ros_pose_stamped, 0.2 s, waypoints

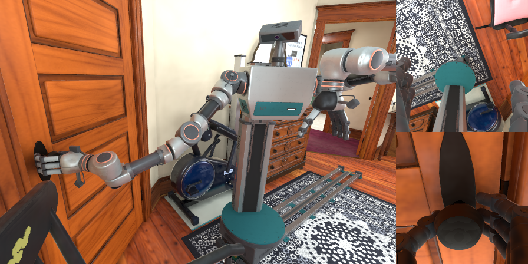R 392 -987 912, -27 -96 0, 96 -27 0, 42, tips 0 -33 145, 23 27 147, 0 27 147, -23 27 147. L 483 -34 1029, 0 0 -100, 0 -100 0, 126, tips 0 76 145, 23 -74 147, 0 -74 147, -23 -74 147. Base. Camera 1051 -526 1206, -95 11 -29, 10 99 3
right_pose: {position: {x: 0.3921, y: -0.9867, z: 0.9116}, orientation: {x: 0.563, y: 0.428, z: -0.563, w: 0.428}}
right_gripper: {position: 0.0423}
right_thumb: {thumb_x: 0.0000, thumb_y: -0.0333, thumb_z: 0.1446}
right_index: {index_x: 0.0230, index_y: 0.0268, index_z: 0.1466}
right_middle: {middle_x: 0.0000, middle_y: 0.0268, middle_z: 0.1466}
right_ring: {ring_x: -0.0230, ring_y: 0.0267, ring_z: 0.1466}
left_pose: {position: {x: 0.4832, y: -0.0338, z: 1.0292}, orientation: {x: 1.000, y: 0.001, z: 0.000, w: 0.000}}
left_gripper: {position: 0.1261}
left_thumb: {thumb_x: 0.0000, thumb_y: 0.0758, thumb_z: 0.1449}
left_index: {index_x: 0.0230, index_y: -0.0741, index_z: 0.1465}
left_middle: {middle_x: 0.0000, middle_y: -0.0741, middle_z: 0.1465}
left_ring: {ring_x: -0.0230, ring_y: -0.0741, ring_z: 0.1465}
base: {forward: 0.0000, left: 0.0000, turn_left: 0.000}

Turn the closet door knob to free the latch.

right_pose: {position: {x: 0.3923, y: -0.9866, z: 0.9115}, orientation: {x: 0.563, y: 0.425, z: -0.568, w: 0.424}}
right_gripper: {position: 0.0344}
right_thumb: {thumb_x: 0.0000, thumb_y: -0.0335, thumb_z: 0.1446}
right_index: {index_x: 0.0230, index_y: 0.0183, index_z: 0.1465}
right_middle: {middle_x: 0.0000, middle_y: 0.0182, middle_z: 0.1465}
right_ring: {ring_x: -0.0230, ring_y: 0.0182, ring_z: 0.1465}
left_pose: {position: {x: 0.4833, y: -0.0338, z: 1.0291}, orientation: {x: 1.000, y: 0.001, z: 0.000, w: 0.000}}
base: {forward: 0.0000, left: 0.0001, turn_left: 0.000}
